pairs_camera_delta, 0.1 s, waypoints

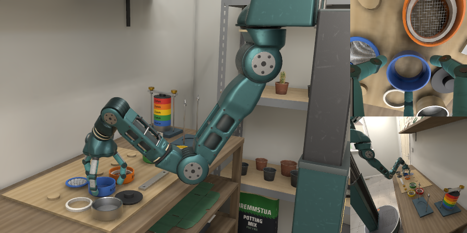R -221 199 1101, -1 97 25, 78 17 -61, 90, tips 0 -54 152, 46 27 152, -46 27 153. Base. Camera 509, 2 -97 -25

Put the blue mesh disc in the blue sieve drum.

position x=-1 y=-11 z=-1 grip=+1 thumb thumb_x=+0 thumb_y=-1 thumb_z=+0 index index_x=+1 index_y=+1 index_z=+0 middle middle_x=-1 middle_y=+0 middle_z=+0 | base forward=+0 left=+0 turn_left=+0.0
